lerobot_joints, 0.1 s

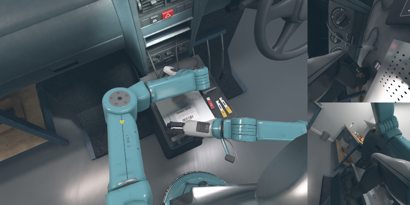R joints 49 21 -77 120 30 -47 17, 333 118 53, 10 36 -93, 25 89 38, 94, tips 15 -7 124, 21 101 125, 4 101 125. L joints 83 17 -99 83 37 -104 76, 547 187 29, -19 54 -82, -95 -32 1, 15, tips 15 -26 124, 15 -68 125, 6 -44 67. Torso joints 270. Base. Camera 159 179 804, 38 5 -93, -4 -100 -7
{"right_j1.pos": 49.3, "right_j2.pos": 21.1, "right_j3.pos": -77.1, "right_j4.pos": 120.1, "right_j5.pos": 30.2, "right_j6.pos": -47.1, "right_j7.pos": 17.3, "right_grip.pos": 98, "right_thumb_x.pos": 15.3, "right_thumb_y.pos": -7.5, "right_thumb_z.pos": 124.1, "right_index_x.pos": 21.1, "right_index_y.pos": 101.0, "right_index_z.pos": 125.2, "right_middle_x.pos": 4.1, "right_middle_y.pos": 101.4, "right_middle_z.pos": 125.3, "left_j1.pos": 83.3, "left_j2.pos": 16.8, "left_j3.pos": -99.3, "left_j4.pos": 83.2, "left_j5.pos": 36.8, "left_j6.pos": -104.3, "left_j7.pos": 76.0, "left_grip.pos": 16, "left_thumb_x.pos": 15.4, "left_thumb_y.pos": -25.7, "left_thumb_z.pos": 124.1, "left_index_x.pos": 14.6, "left_index_y.pos": -68.0, "left_index_z.pos": 125.0, "left_middle_x.pos": 6.3, "left_middle_y.pos": -44.0, "left_middle_z.pos": 67.0, "t1.pos": 269.5, "forward.pos": 0.0, "left.pos": 0.0, "turn_left.pos": 0.0}

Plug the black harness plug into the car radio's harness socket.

{"right_j1.pos": 49.3, "right_j2.pos": 21.1, "right_j3.pos": -77.1, "right_j4.pos": 120.1, "right_j5.pos": 30.2, "right_j6.pos": -47.1, "right_j7.pos": 17.3, "right_grip.pos": 98, "right_thumb_x.pos": 15.2, "right_thumb_y.pos": -7.5, "right_thumb_z.pos": 124.1, "right_index_x.pos": 21.2, "right_index_y.pos": 101.7, "right_index_z.pos": 125.2, "right_middle_x.pos": 4.1, "right_middle_y.pos": 101.1, "right_middle_z.pos": 125.3, "left_j1.pos": 84.5, "left_j2.pos": 18.0, "left_j3.pos": -98.6, "left_j4.pos": 84.3, "left_j5.pos": 37.2, "left_j6.pos": -104.5, "left_j7.pos": 74.6, "left_grip.pos": 1, "left_thumb_x.pos": 18.3, "left_thumb_y.pos": -57.3, "left_thumb_z.pos": 112.3, "left_index_x.pos": 20.3, "left_index_y.pos": -37.5, "left_index_z.pos": 113.2, "left_middle_x.pos": 6.3, "left_middle_y.pos": -43.9, "left_middle_z.pos": 64.5, "t1.pos": 269.5, "forward.pos": 0.1, "left.pos": 0.3, "turn_left.pos": 0.0}
